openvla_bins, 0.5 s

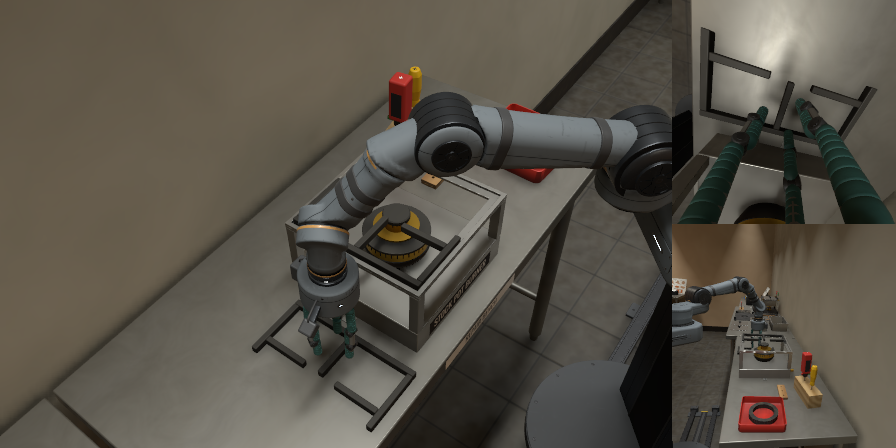R -2 213 1237, 6 69 72, -93 30 -22, 51. Base. Camera 1087, -7 -69 -72

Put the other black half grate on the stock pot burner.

127 140 141 128 129 129 101 128 128 128
